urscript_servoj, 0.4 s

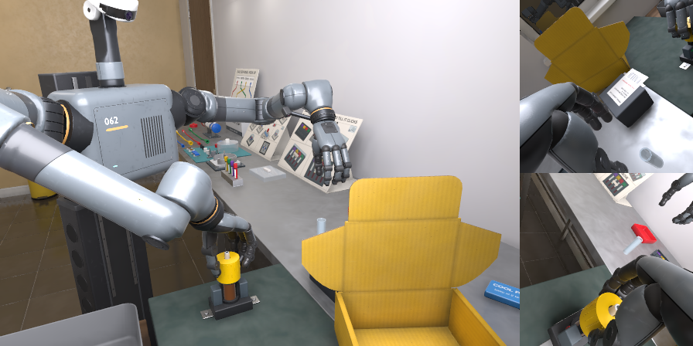R joints 99 68 -119 102 -28 38 98, 494 -89 107, 0 0 -100, -1 100 0, 40, tips 17 19 123, 26 75 125, 6 76 125, -15 69 121. L joints 26 77 -14 123 85 -68 4, 539 251 203, -1 0 -100, -76 65 1, 56, tips 17 -11 124, 27 -83 125, 6 -83 124, -16 -83 121. Torso joints 664. Base. Camera 938 -558 496, -57 76 -30, 81 59 -4
servoj([1.7207, 1.1882, -2.0801, 1.7722, -0.4971, 0.6593, 1.7154]) # right
rq_move(148) # right
set_thumb([0.017, 0.019, 0.123]) # right
set_index([0.026, 0.075, 0.125]) # right
set_middle([0.006, 0.076, 0.125]) # right
set_ring([-0.015, 0.069, 0.121]) # right
servoj([0.4482, 1.3432, -0.2501, 2.1396, 1.4754, -1.1859, 0.0715]) # left
rq_move(107) # left
set_thumb([0.017, -0.011, 0.124]) # left
set_index([0.027, -0.083, 0.125]) # left
set_middle([0.006, -0.083, 0.124]) # left
set_ring([-0.016, -0.083, 0.121]) # left
set_torso([0.664])
set_base([0.000, 0.000, 0.0000])

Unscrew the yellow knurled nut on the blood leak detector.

servoj([1.6549, 1.0558, -1.9857, 1.5640, -0.4945, 1.0270, 1.3426]) # right
rq_move(190) # right
set_thumb([0.018, 0.043, 0.116]) # right
set_index([0.025, 0.058, 0.121]) # right
set_middle([0.006, 0.066, 0.122]) # right
servoj([0.4463, 1.3446, -0.2483, 2.1420, 1.4756, -1.1853, 0.0725]) # left
set_thumb([0.017, -0.010, 0.124]) # left
set_middle([0.006, -0.083, 0.125]) # left
set_base([0.000, 0.000, -0.0005])
